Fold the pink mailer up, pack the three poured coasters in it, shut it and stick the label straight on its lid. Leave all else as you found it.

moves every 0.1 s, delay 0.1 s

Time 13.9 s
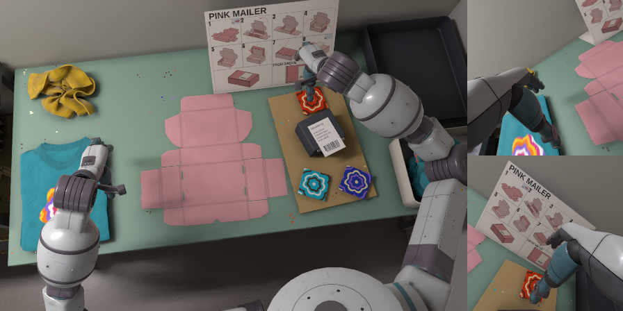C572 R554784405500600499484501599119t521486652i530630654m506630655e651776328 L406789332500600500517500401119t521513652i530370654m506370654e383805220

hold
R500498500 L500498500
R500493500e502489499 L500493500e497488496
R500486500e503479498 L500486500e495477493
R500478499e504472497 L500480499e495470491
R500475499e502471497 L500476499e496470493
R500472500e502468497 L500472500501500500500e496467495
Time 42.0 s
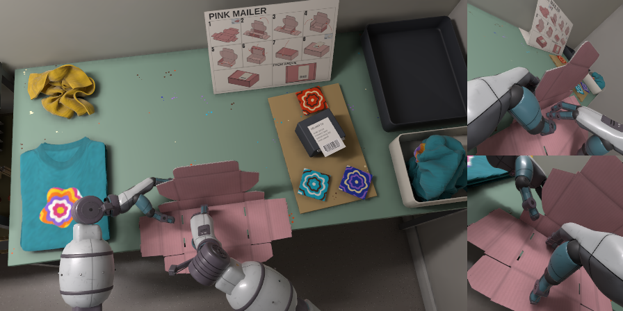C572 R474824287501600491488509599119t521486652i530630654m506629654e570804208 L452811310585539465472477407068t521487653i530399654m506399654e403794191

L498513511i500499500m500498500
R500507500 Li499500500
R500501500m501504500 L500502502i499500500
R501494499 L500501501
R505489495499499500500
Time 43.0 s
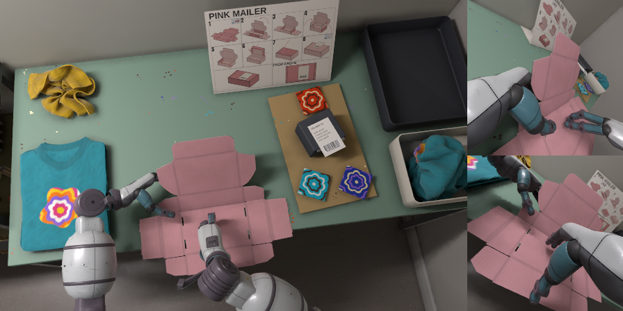C572 R481819278501600496487504599119t521486652i530630654m506631654e577806204 L451815314585539464472476407070t521487653i529397655m506397655e406791196

R514510482514500502500
R508513489518500502500
R503515494519500502500
R501516497519500502500
R501517499519500503500
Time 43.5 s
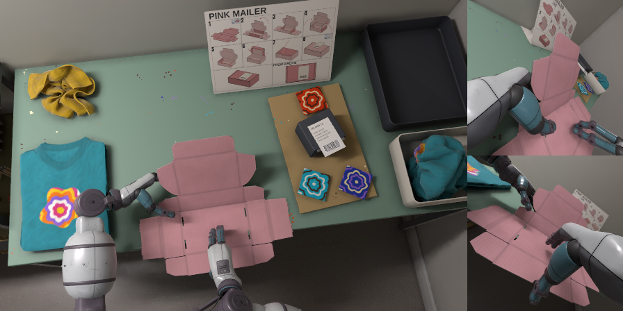C572 R486825273497597524487476596119t521486652i530630654m506631654e591811190 L451815314585539464472476407070t521487653i529397655m506397655e406791196

R500517500520500503500e515507474
R500516501520500503500e513506476
R500516502520500503500e509507476
R499517502520500503500e505508476
R499517503520500502500e502507479
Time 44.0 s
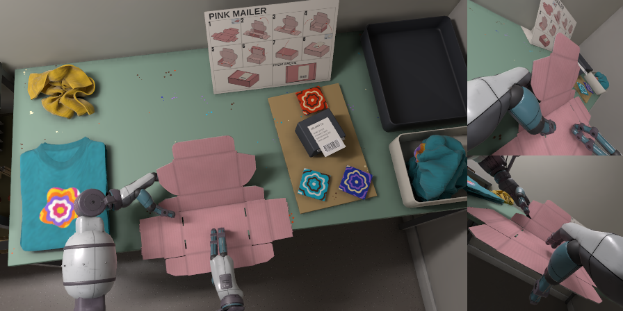C572 R486832274493583555490445583119t521486652i530630654m506631654e598815177 L451815314585539464472476407070t521487653i529397655m506397655e406791196

R498517503517500502500
R499517503514500502500
R499515502509500501500
R499514501
R499512501502499500500
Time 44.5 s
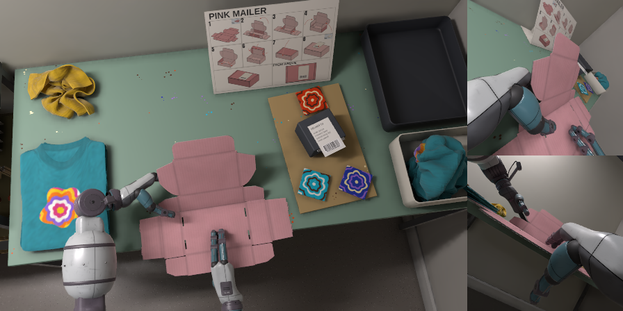C572 R486839276491568573491426567119t521486652i530630654m506631654e598818169 L451815314585539464472476407070t521487653i529397655m506397655e406791196

R500512500
R501509500500500500500
Rm500497501 Li501500499
Ri500496501m500495501
Ri500495502m500494501
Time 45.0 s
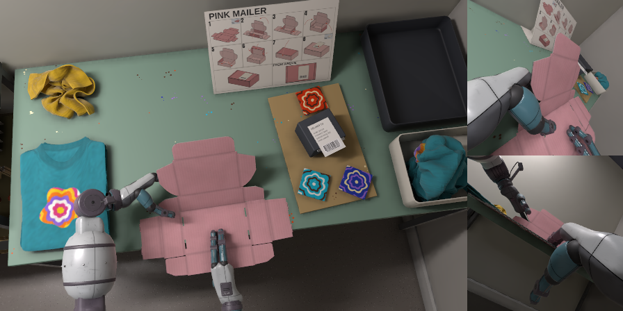C572 R486842276490566575491425565119t521486652i530633652m506634653e597818168 L451815314585539464472476407070t521487653i530396654m506397655e406791196

Ri500494502 Li500501500
Ri500493503m500493502 Li500501500
Rm500492502
Ri500492503 L499500502
Rm499492502
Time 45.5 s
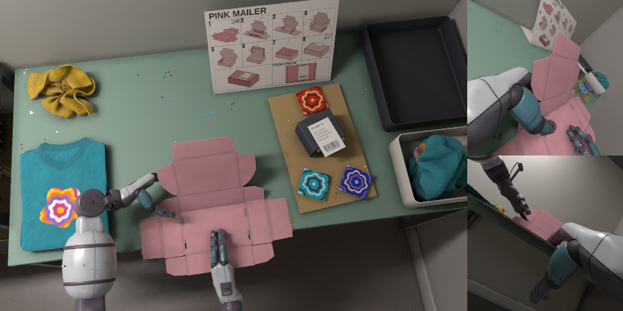C572 R486841276490565575491424565119t521487652i530631653m506633654e597818168 L451815314585539464472476407070t521487653i530396654m506397655e406791196

hold
Ri500493502m499492501 L500501500i500501501
Rm500491501
Ri500492502
Ri500492503m500491502
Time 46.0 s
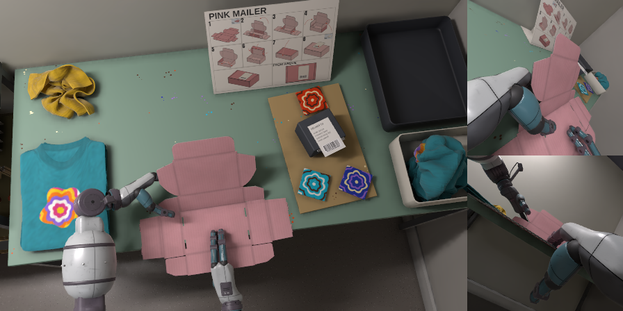C572 R486841277490565575491424565119t521487652i530631653m506632654e597818168 L451815314585539464472476407070t521487653i530397655m506397655e406791197

hold
Ri500491503
Rm500490502
hold
Li500501499
hold
Ri500491503m500490501
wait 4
Rm499490501
hold
Li500500501
R501507499m500490501
hold
Li500501500
